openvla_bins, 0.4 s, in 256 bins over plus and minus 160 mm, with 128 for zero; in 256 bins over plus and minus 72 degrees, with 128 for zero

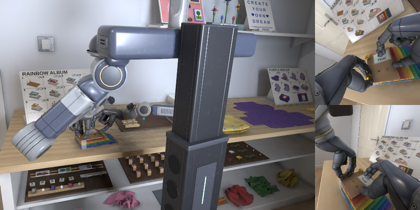R -280 107 1209, -63 77 -13, -77 -59 24, 31, tips 16 24 125, 24 70 125, 7 71 126, -10 40 66, -22 39 59. L -329 135 1142, -7 95 30, 76 25 -60, 11, tips 17 -34 124, 23 -60 125, 6 -60 124, -10 -40 64, -21 -39 57. Base. Camera 556, 6 -95 -30

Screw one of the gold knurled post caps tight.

128 128 128 128 128 128 114 128 128 128 128 128 128 128 128 128 128 128 128 128 128 128 127 128 127 124 181 145 0 128 123 125 128 132 127 128 131 127 128 128 125 128 128 126 128 128 128
